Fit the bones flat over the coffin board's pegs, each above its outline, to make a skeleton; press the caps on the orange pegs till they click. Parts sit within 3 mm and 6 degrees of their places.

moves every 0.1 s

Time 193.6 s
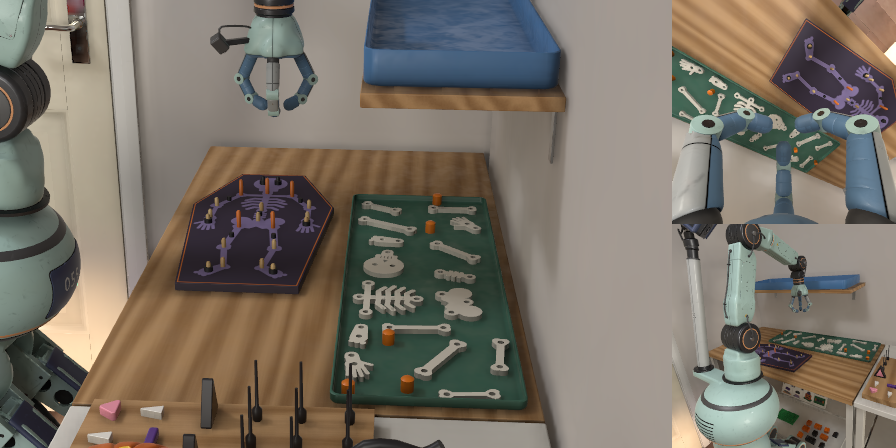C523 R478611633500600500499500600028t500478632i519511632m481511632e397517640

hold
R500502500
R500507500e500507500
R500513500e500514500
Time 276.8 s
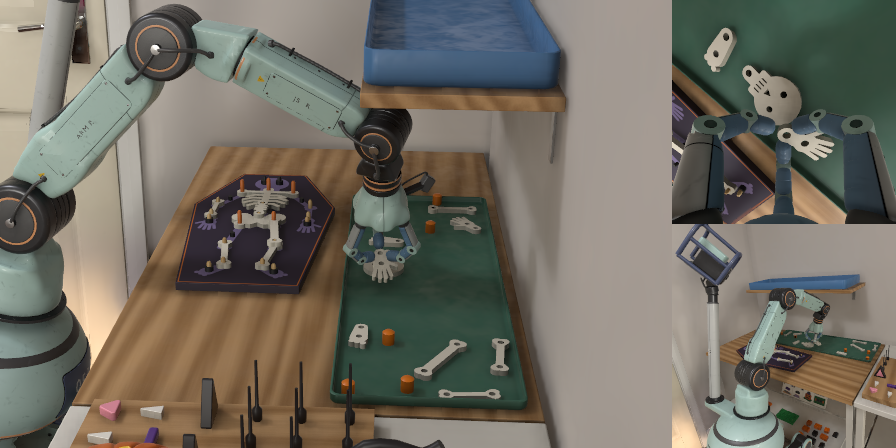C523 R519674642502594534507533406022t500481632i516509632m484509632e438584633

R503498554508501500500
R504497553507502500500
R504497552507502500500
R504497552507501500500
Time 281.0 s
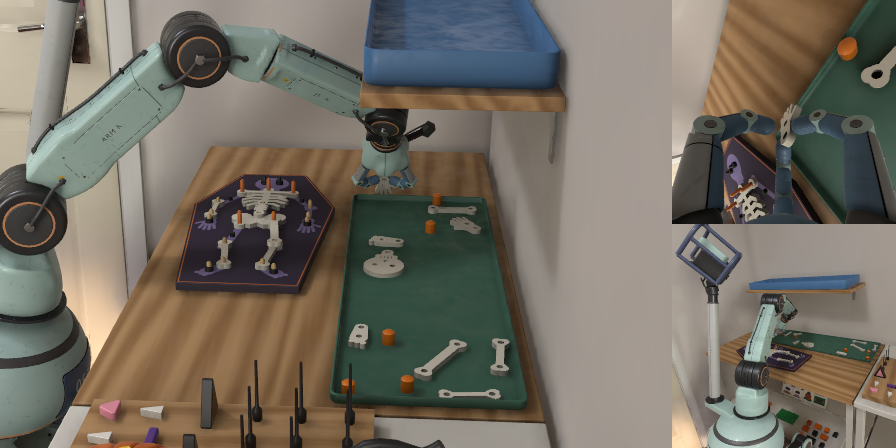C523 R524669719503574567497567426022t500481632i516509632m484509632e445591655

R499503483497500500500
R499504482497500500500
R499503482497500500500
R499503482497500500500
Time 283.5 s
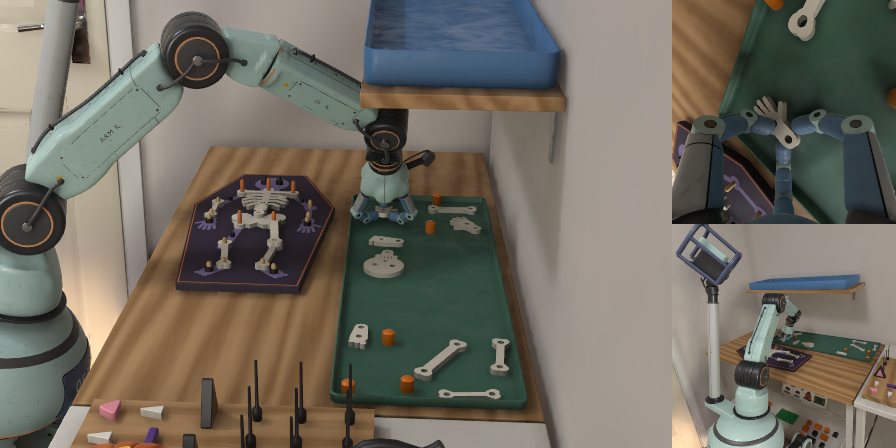C523 R524681703503586550496551414022t500480632i516509632m484509632e445591652

Rt500495501i505504500m495504500
Ri505504501m495504501
hold
hold
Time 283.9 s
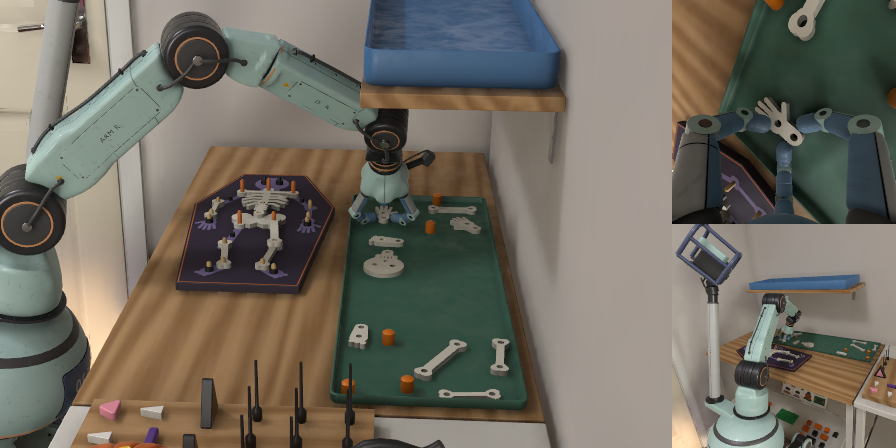C523 R524681703503586550496551414033t500475632i521512633m479513633e445591652

Rm499500500
hold
R500497500499500501500
R500493500
R500492501498501501500
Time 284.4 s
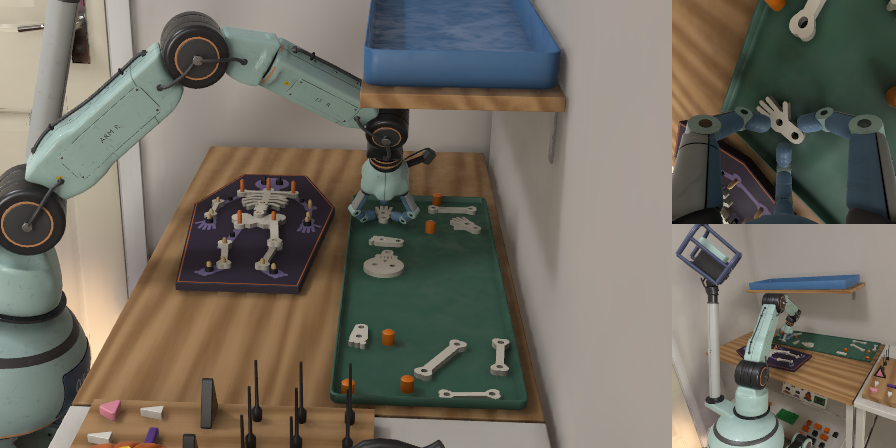C523 R524680703502587550496550413034t500475633i521513633m478512633e445591652

R500492502495503502500t500498500i502501500m498501500
R502493505491506503500t500494500i505503500m495503500
R503495507486509504500t500494500
R503498508483511505500
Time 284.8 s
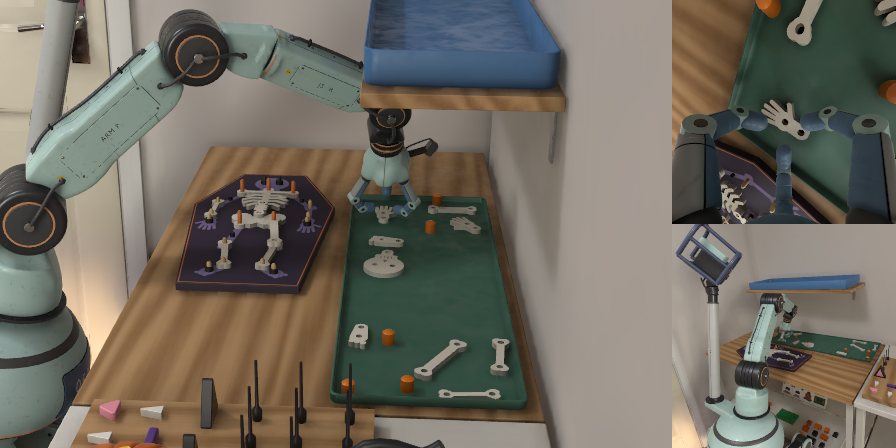C523 R524677704502593538486537408043t500471633i525515633m475514633e445591656

R503500509481512505500i502501500
R503500509481512504500
R504499509482512502500
R503500507485510501500
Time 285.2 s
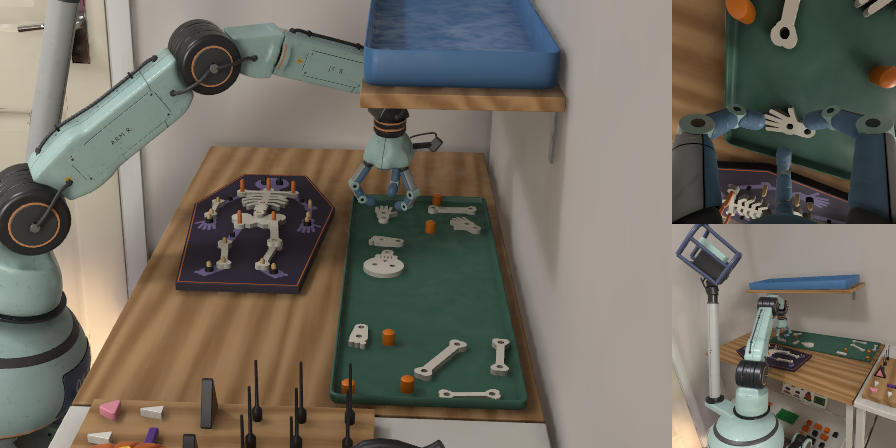C523 R526677707501599511468510406046t500469632i527516633m473515633e448598666

R501500505489507501500
R501500503494504501500
hold
hold
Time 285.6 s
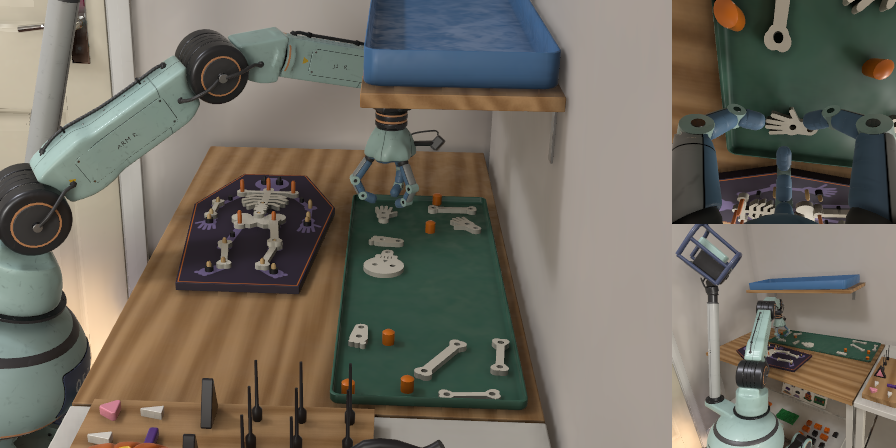C523 R526677708500600500461500408046t500469632i527516633m473515633e450602670

hold
R499507501
R498514501500499500500
R498515500
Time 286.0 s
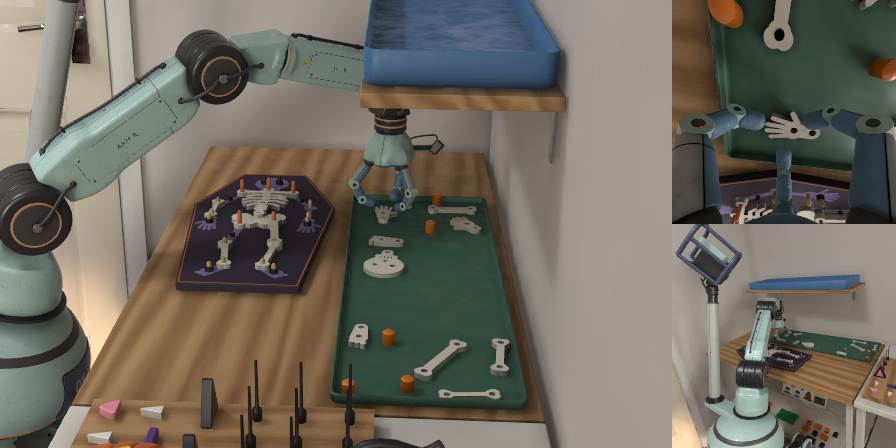C523 R526680709500600500462500408046t500469632i527516633m473515633e450602670

R500512500
R500509500
R500506500
R500504500
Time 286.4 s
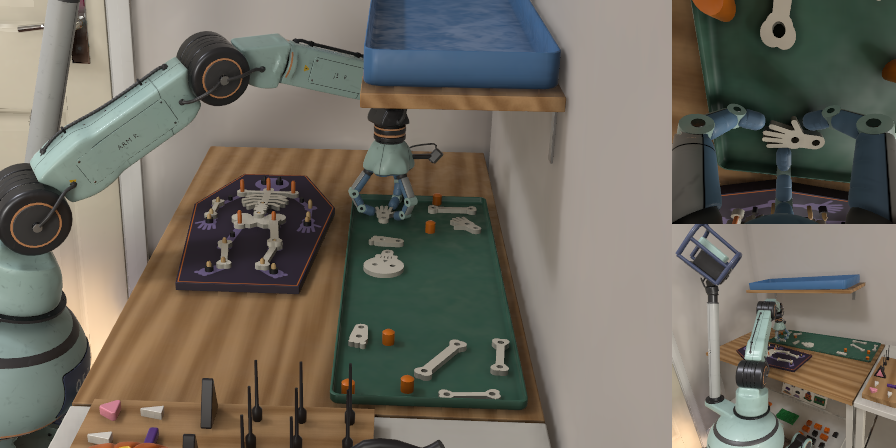C523 R526683709500600500462500407046t500469632i527516632m473515632e450603670

hold
Rt500504500i496498500m504498500
hold
hold
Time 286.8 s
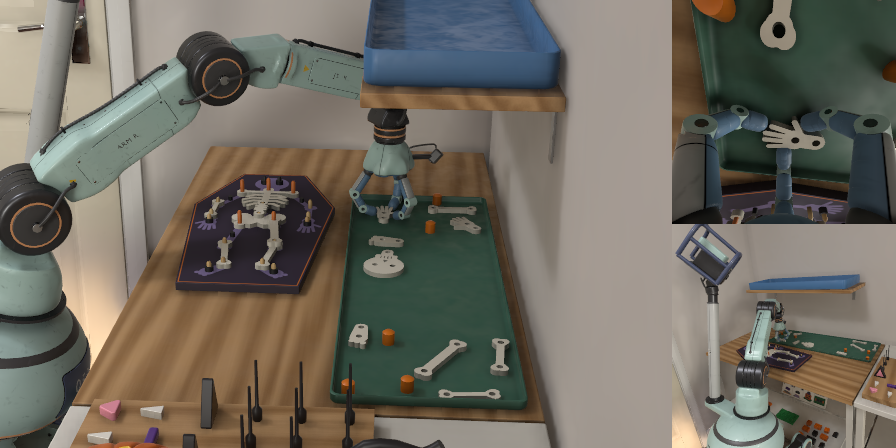C523 R526684709500600500462500407039t500472632i524514632m476513632e450603670

Rt500505501i497498501m504498501
Ri497498501
Rt500501501i497498501m504498501
Rt500499499i499499499m501499499
Rt500500499i498499499m502499499
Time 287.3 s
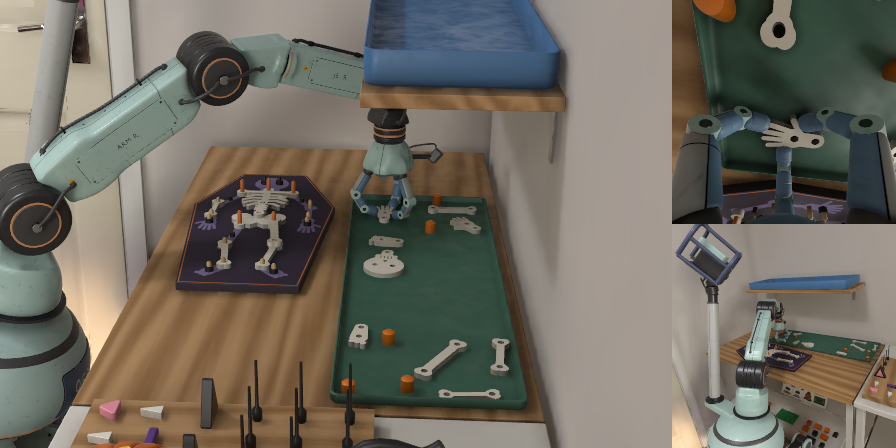C523 R526683709500600500462500407035t500474633i522513632m478512632e450603670

hold
hold
R500498500
R499493500500499500500
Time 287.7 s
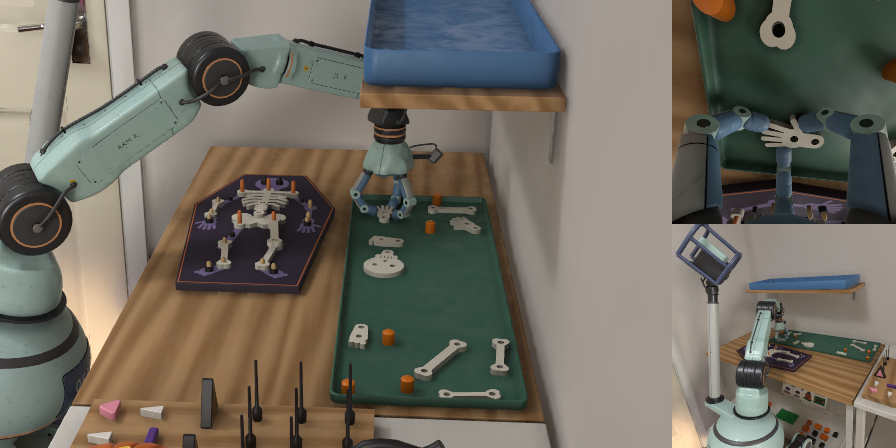C523 R526683709500600500462500407035t500474632i522513632m478512632e450603670

R495488499500495500500
R491486498500490500500
R484489496500483500500
R478493495500477500500
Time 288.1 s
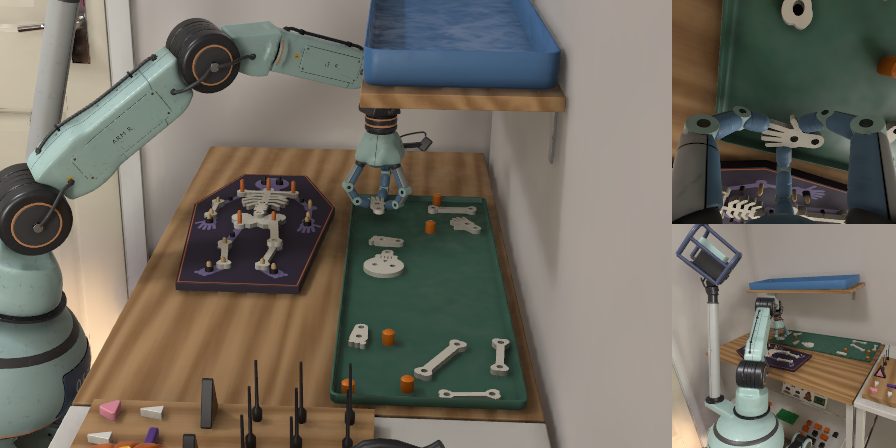C523 R520678707500600500482500402035t500474632i522513632m478512632e446597668

R475496494500474500500
R474498494500472500500
R474499494500472500500
R474497493500472500500
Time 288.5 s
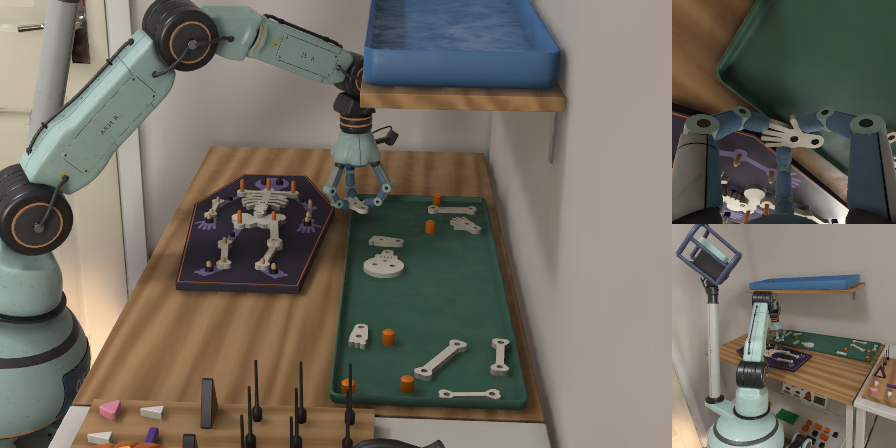C523 R509677704501600500524500403035t500474632i522513632m478512632e438587664

R474494493500472501500
R474493493500472501500
R474493494500472500500
R473493493499472500500
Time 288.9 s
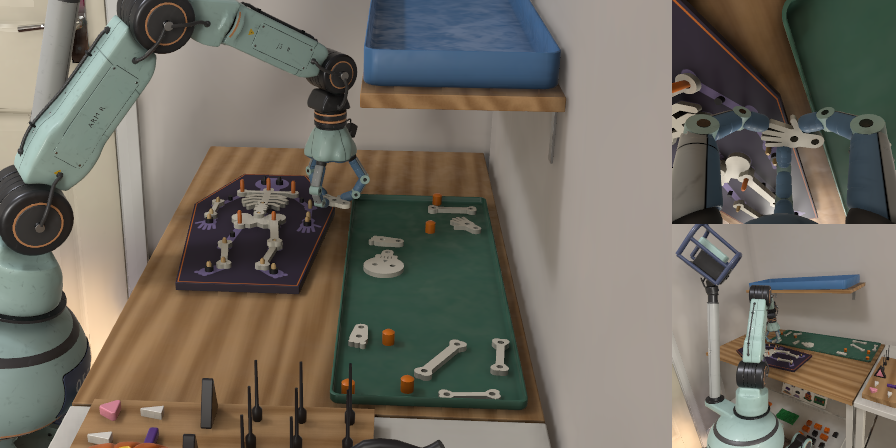C523 R497674701501600500562500422035t500474632i522513632m478512632e430579659

R474496494499473500500
R474499494500472501500
R474499493500472501500
R474499493500472501500
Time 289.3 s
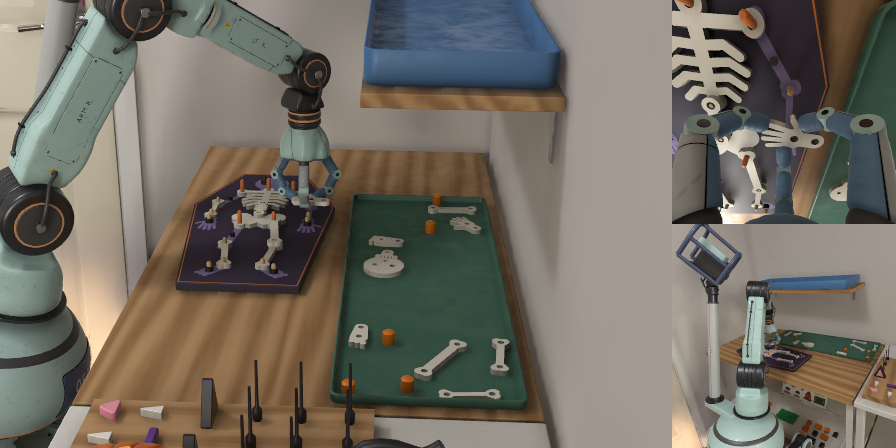C523 R486673698501600500589499455035t500474632i522513632m478512632e422573655

R474497494500472500500
R474494494500472500500
R475493494499473500500
R474493493499472501500
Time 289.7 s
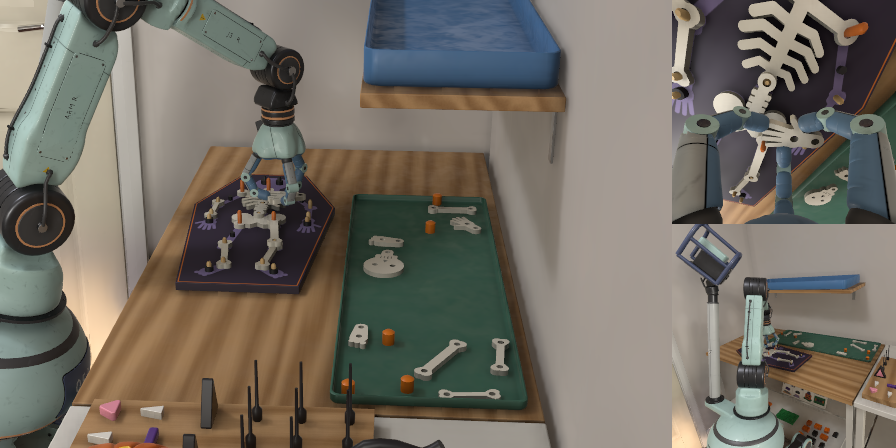C523 R475671696502600500600498491035t500474632i522513632m478512632e413568650

R474495493500472501500
R474497494500473501500
R474498494500473500500
R474499494500472500500
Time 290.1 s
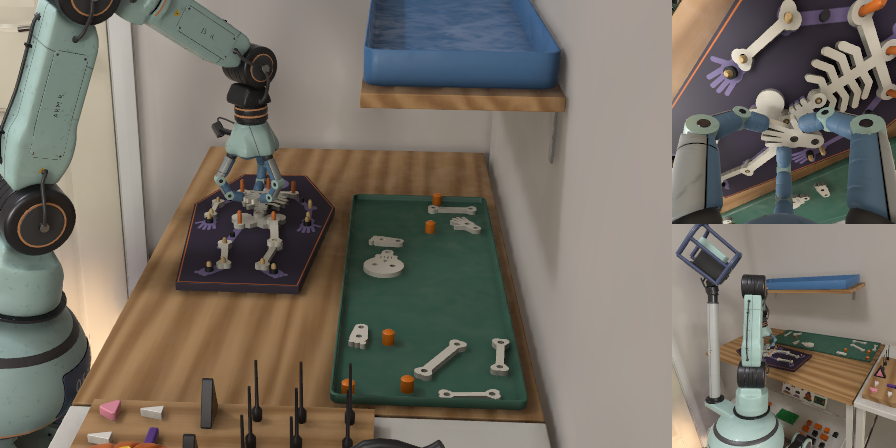C523 R462670692502600501592498538035t500474632i522513632m478512632e405565644

R474500493499472501500
R474501494499472501500
R475501494500472500500m502498499
R475501493500472500500
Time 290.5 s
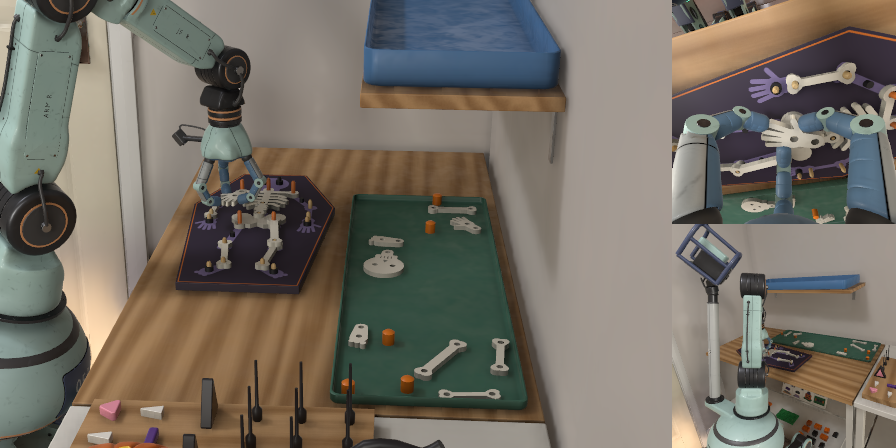C523 R451670689502600500568499574035t500474632i522513632m478512632e397563639

R474503494500473501500
R476506495499476501500
R483510496499482500500
R491513497500489500500
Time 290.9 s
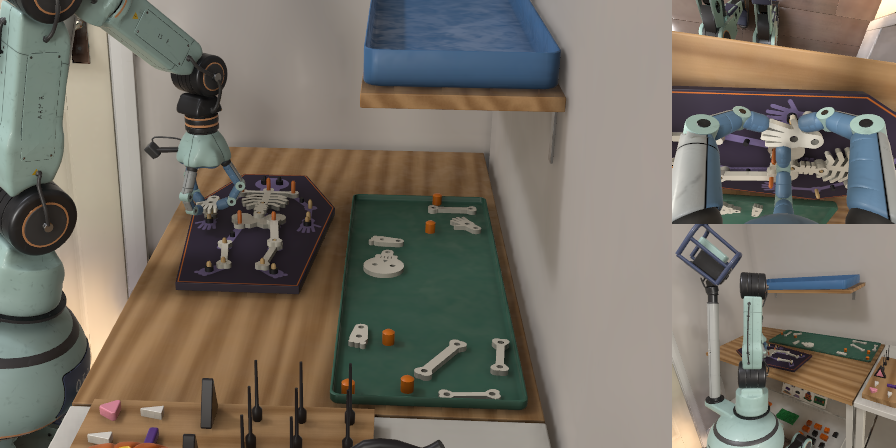C523 R442674687502600500541499591035t500474632i522513632m478512632e393562634

R496509499
R499503500500499501500
hold
hold
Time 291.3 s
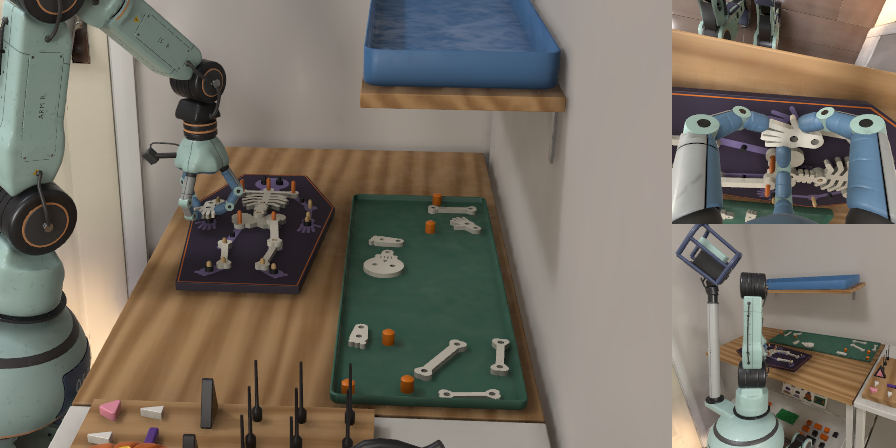C523 R441675687501600500539500592035t500474632i522513632m478512632e393562635

R501500500500500499500
R501501500501499499500
R500502500
R500503500
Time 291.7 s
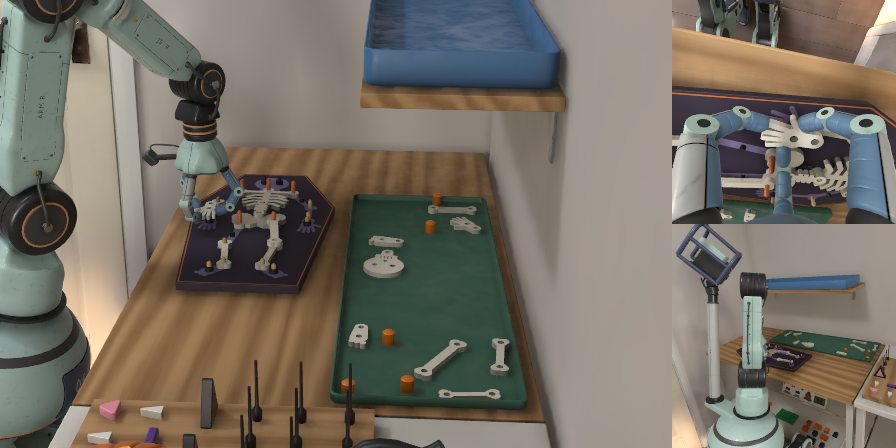C523 R441676687501600501538499593035t500474632i522513632m478512632e393562635

R500506500
R500508500
R500506500
hold
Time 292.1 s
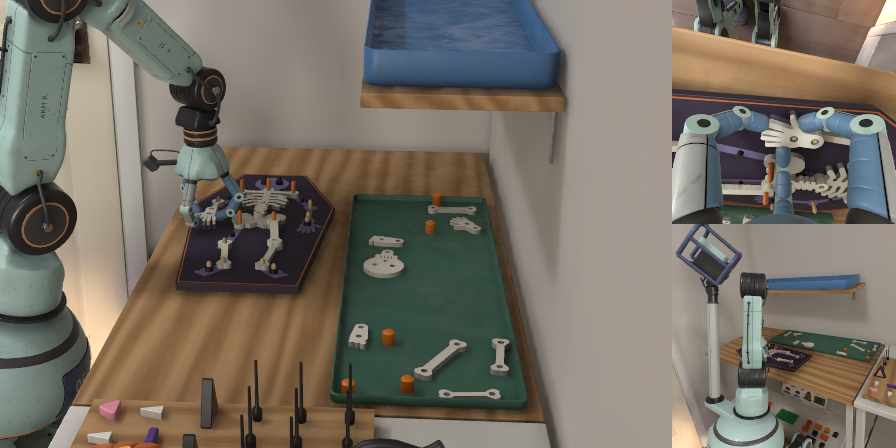C523 R442678687501600501538499593035t500474632i522513632m478512632e395562636

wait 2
Ri499499499m501500499
Rt500501500i499500500m501500500
Rt500498500i502501500m498501500
Rt500495500i504502500m496502500
hold
Rm497502500
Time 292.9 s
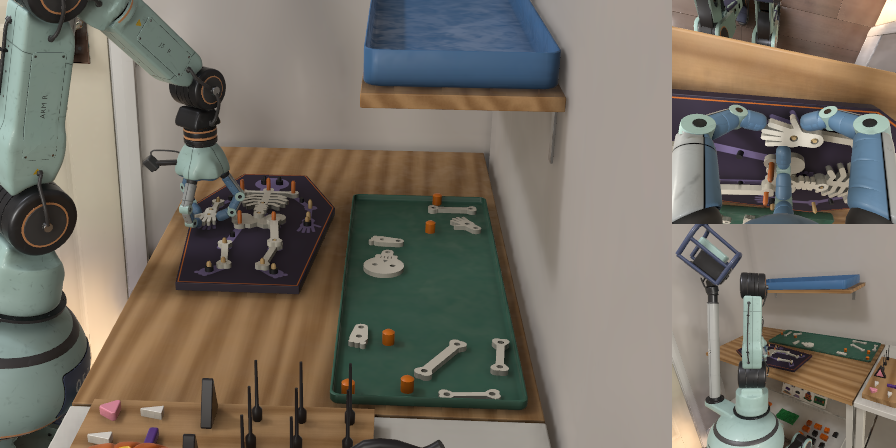C523 R442678687501600501538499593042t500470632i525514632m475514632e395562636

Ri501501500
hold
R500497500
R500493500t500501500
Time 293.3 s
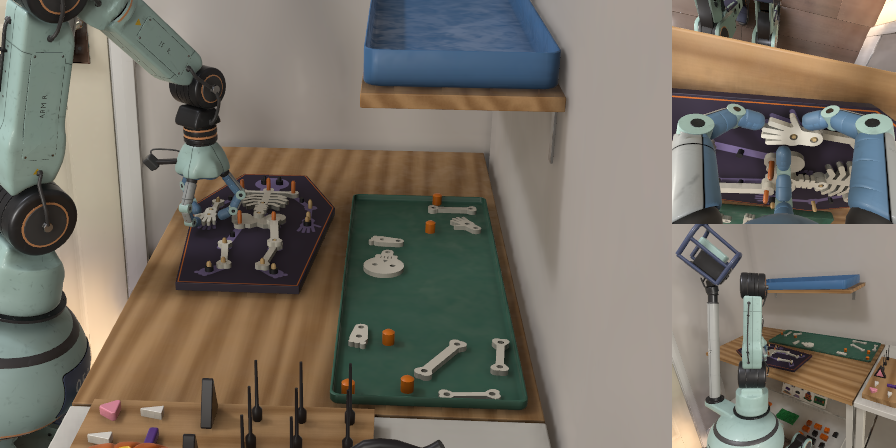C523 R442677687501600501538499593045t500469632i526515632m474515632e394562636

R501489498
R504485494500501500500
R512487484500502500500t500500501i499499500m502499500
R521494472500503500500t500501500i497498499m503499499
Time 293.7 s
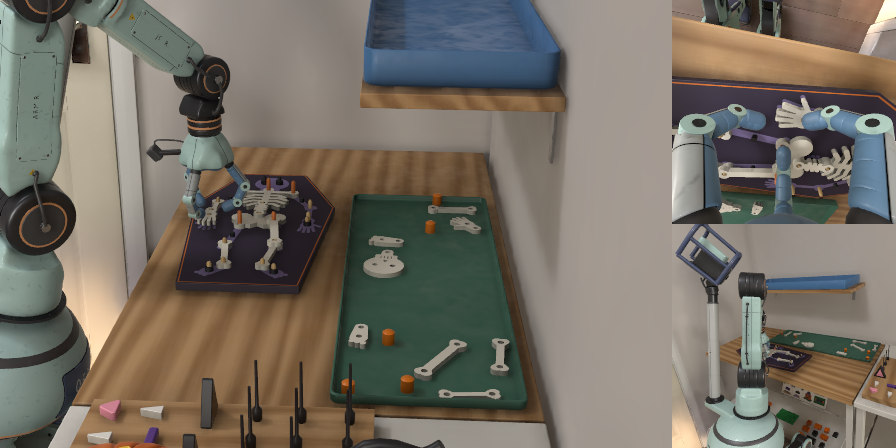C523 R445672682501600501540498592044t500470633i526515632m474514632e391562633

R528501462500504500500t500499500i499499500m501500500
R530504458500505499500t500501500i500500501
R531504457500505499500i501501501
R532503457500505499500
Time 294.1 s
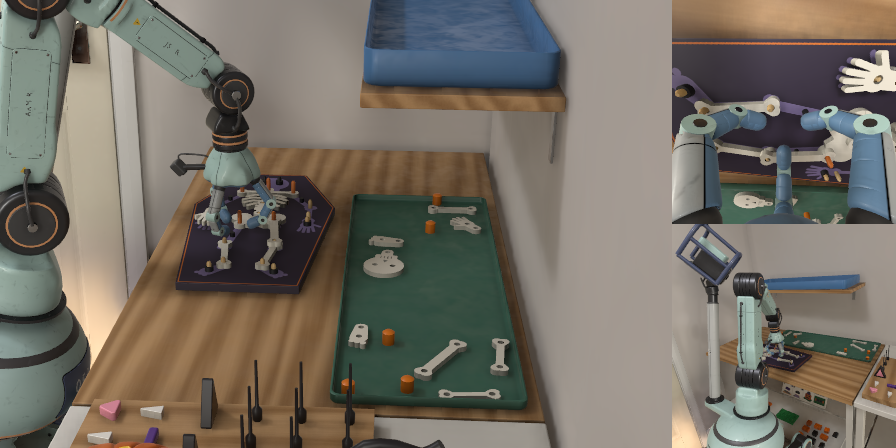C523 R459673664502600502546497589042t500470633i525514633m475514632e390561637

R533502456500506499500
R532500456500505499500
R531500456500505499500
R532501456500505499500
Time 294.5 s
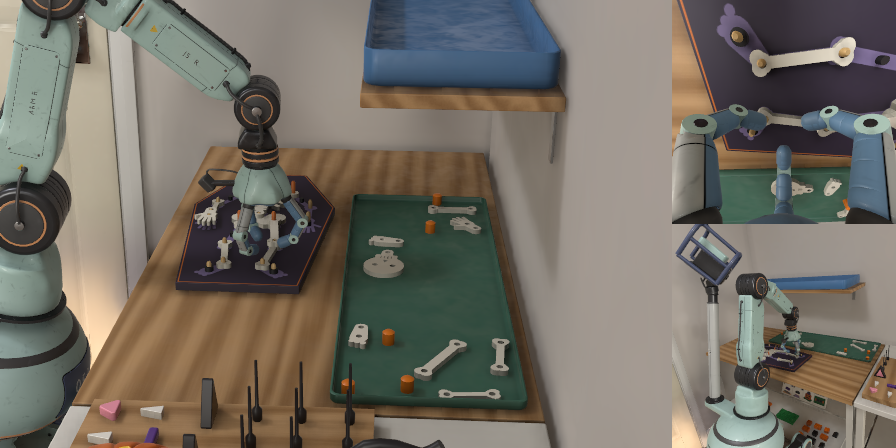C523 R473673645503600503553496585042t500471633i525515633m475514632e398563640

R532502457500505499500
R532503456500505499500
R532505456500505499500
R532506457500505499500
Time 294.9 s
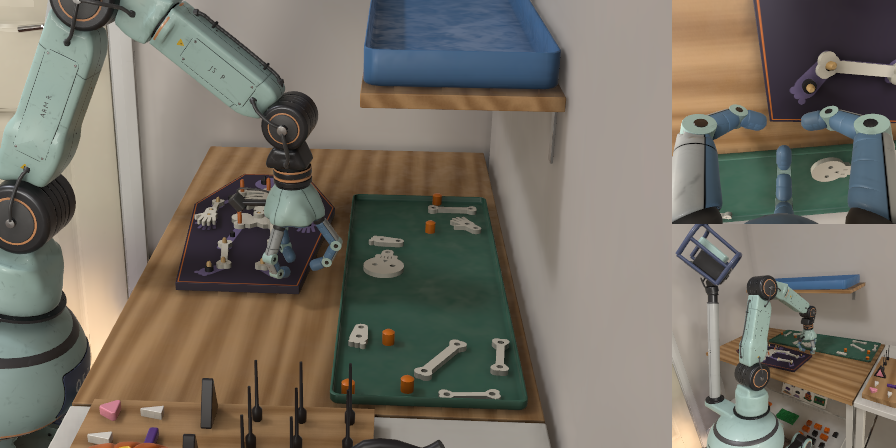C523 R487675626504600504559494580042t500471633i525515633m475514632e411567638

R532505457500505500500
R531503457500505500500
R531502457500505499500
R532501456500505499500
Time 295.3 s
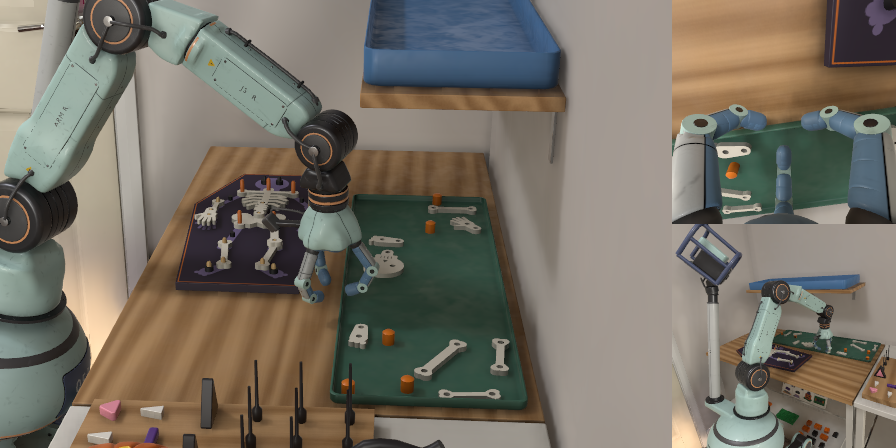C523 R501676607504600505565494576042t500471633i525515633m475514632e425574632

R531500458500505499500
R530500459500505499500
R525502466500504499500
R518504475499503499500
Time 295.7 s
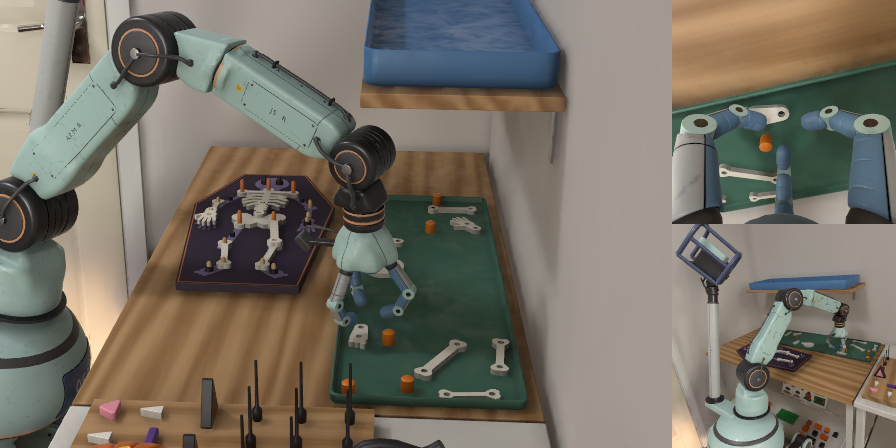C523 R514676590504600506570493571042t500471633i525515633m475514632e436584623

R510504487499502499500
R504502495
hold
hold
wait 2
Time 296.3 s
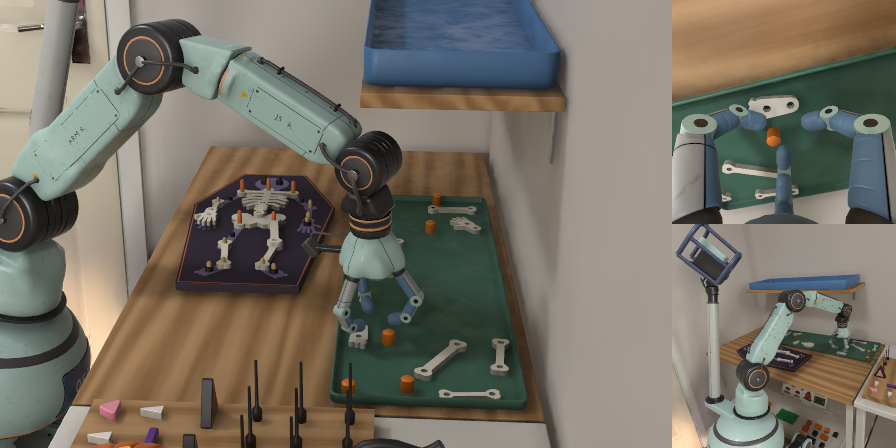C523 R515677588505600505571493570042t500471633i525515633m475514632e438586621

R499500503
R499500506
R499504505
R500507502
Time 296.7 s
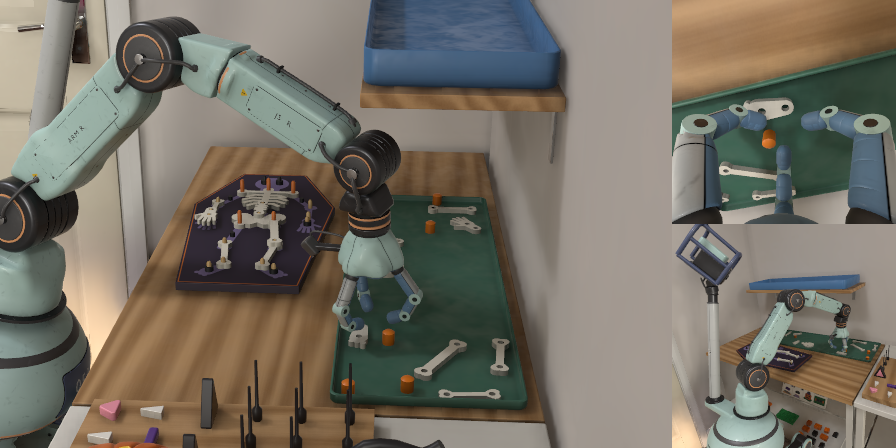C523 R515678590505600505571493570042t500471633i525515633m475514632e438586622

R500509500
R500509500
R500507500
hold
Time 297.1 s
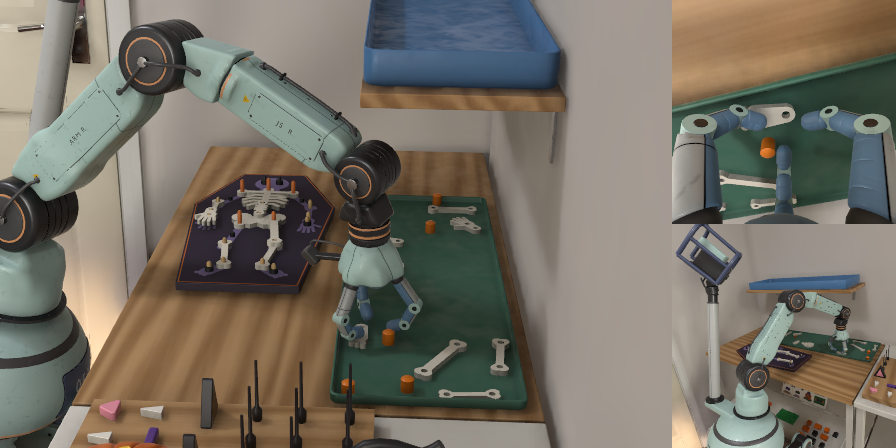C523 R515681590505600505571493570042t500471632i525515633m475514632e439587621

R501502502
R503502505t500499501
R505502510
R506502513t500499501
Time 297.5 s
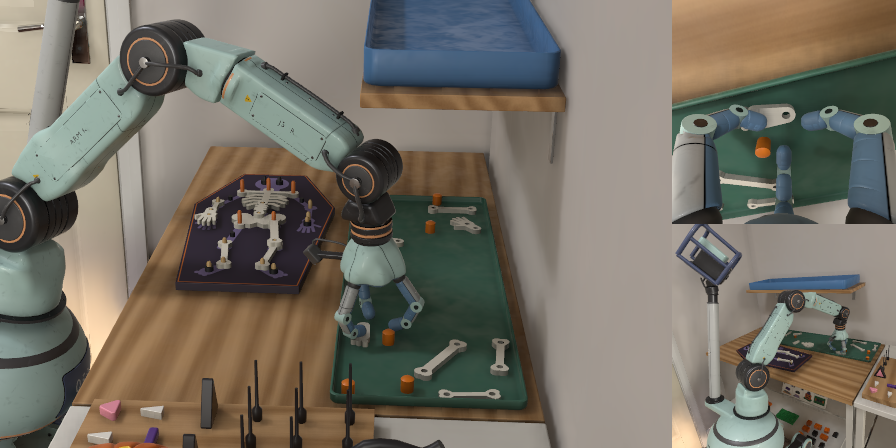C523 R516681592505600504571493570042t500471632i525515633m475514632e439587622

R507502515
R508501515
R508501516
R508501515501500500500t500499502
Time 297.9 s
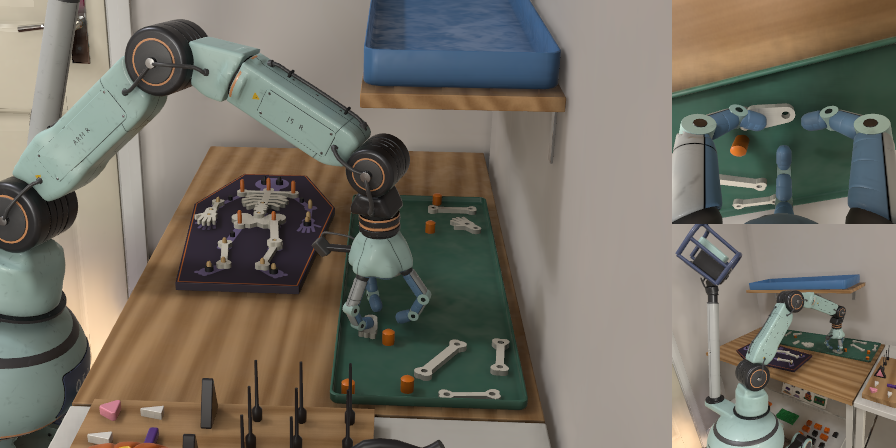C523 R519681598505600504571493570042t500471632i525515633m475514632e441587624

R508501515
R507502515
R506502513
R505501510
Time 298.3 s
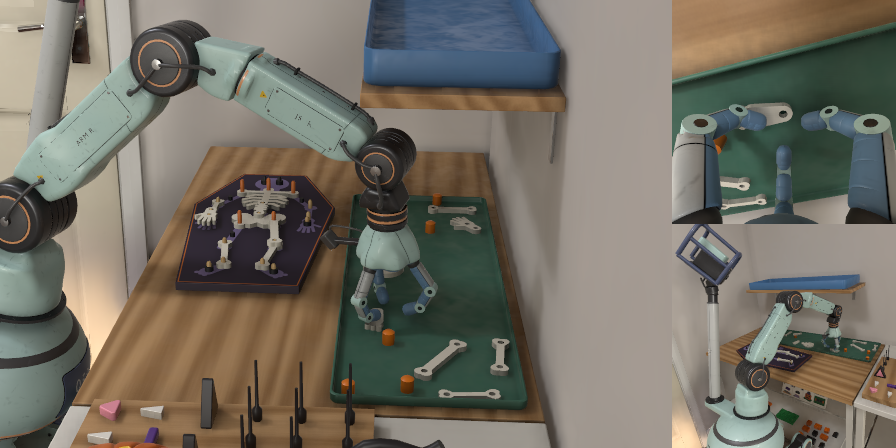C523 R522681604505600505571493570042t500471633i525515633m475514632e442588626

R502498505
R499495501500500500500t500499501
R493492498498499502500
R487491495497497503500t500500499
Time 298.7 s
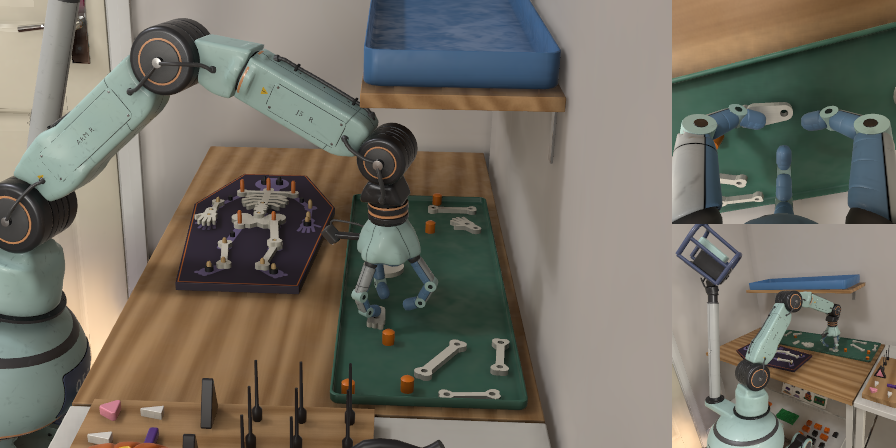C523 R521679605503600504570495571043t500470634i525515633m475514632e441587627

R486493495497496503500t500501499
R488496496498497502500
R494498498
R498500499499500501500
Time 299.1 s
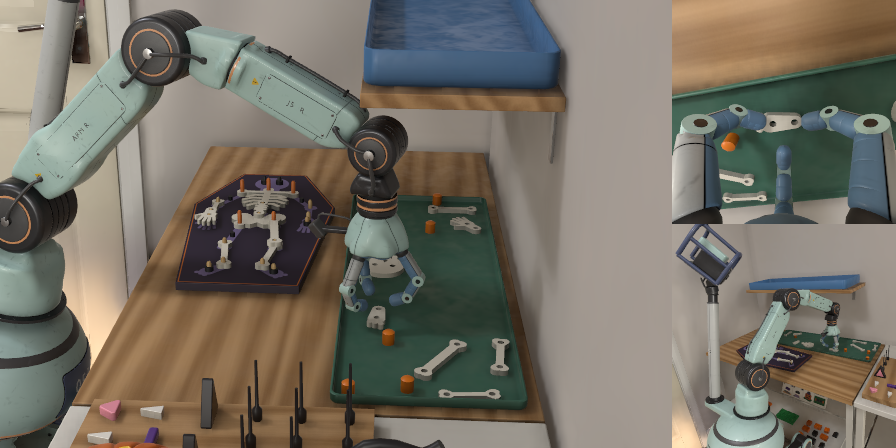C523 R516677603501600501567499574042t500470633i525515633m475514632e438584628

hold
hold
R499506500
R498513499
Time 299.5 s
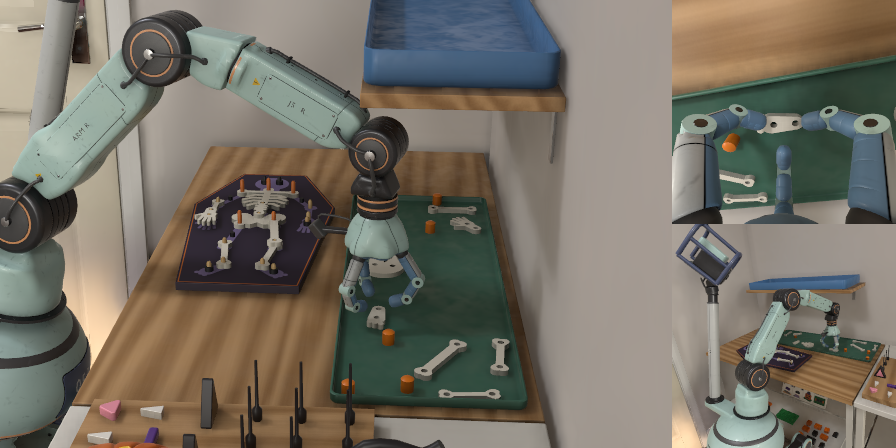C523 R516678603500600500567500574042t500470633i525515633m475514632e439585628

R499515499
R500512500
R500509501
R500506500
